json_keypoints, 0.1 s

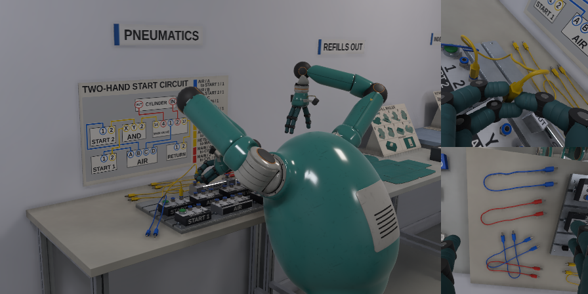R 320 -376 1110, 0 0 -100, 0 100 0, 126, tips 0 -75 146, 12 74 147, -12 74 147. L 460 87 968, 76 39 -52, 60 -72 34, 0, tips 0 9 130, 12 -13 132, -12 2 129. Base. Camera -709 1297 1489, 64 -73 -24, -75 -66 2
{"right": {"points": [320.3, -375.5, 1229.8, 320.3, -448.6, 1109.9, 320.3, -302.5, 1109.8], "thumb": [0.0, -74.9, 145.6], "index": [11.5, 73.6, 146.7], "middle": [-11.5, 73.6, 146.7]}, "left": {"points": [368.2, 40.7, 1030.1, 465.7, 80.1, 971.5, 453.7, 94.6, 964.7], "thumb": [0.0, 8.7, 130.3], "index": [11.5, -13.2, 131.7], "middle": [-11.5, 1.5, 128.8]}, "base": [0.0, 0.0, 0.000]}

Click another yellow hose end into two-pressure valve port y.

{"right": {"points": [320.2, -376.2, 1229.4, 320.3, -449.3, 1109.4, 320.3, -303.2, 1109.4]}, "left": {"points": [362.7, 22.6, 1019.7, 462.4, 62.6, 965.1, 450.5, 76.9, 957.7], "thumb": [0.0, 0.7, 125.9], "index": [11.5, 2.7, 122.5], "middle": [-11.5, 4.0, 126.3]}}
